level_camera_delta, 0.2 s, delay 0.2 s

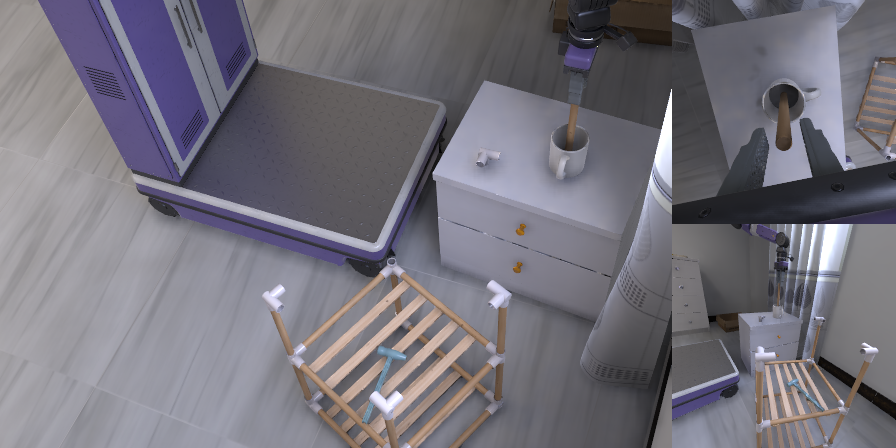R 309 1343 1197, 0 100 0, -40 0 -92, 36. Camera 2018, -11 82 56, 99 13 0

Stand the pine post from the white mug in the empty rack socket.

R500529500500500500500
